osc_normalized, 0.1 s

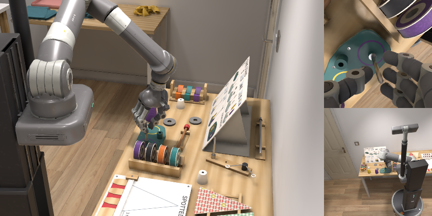R 351 251 111, -23 -2 -97, -86 -46 21, 15, tips 0 -20 176, 30 16 177, 0 18 178, -30 16 178. Base. Camera 418 -1145 1010, 0 86 -51, 100 1 1

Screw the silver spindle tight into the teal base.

[0.000, 0.000, 0.000, 0.000, 0.000, 0.000, 0.81, 0.000, 0.010, 0.000, 0.000, 0.000, 0.000, 0.000, 0.000, 0.000, 0.000, 0.000, 0.000, 0.000, 0.000, 0.000]
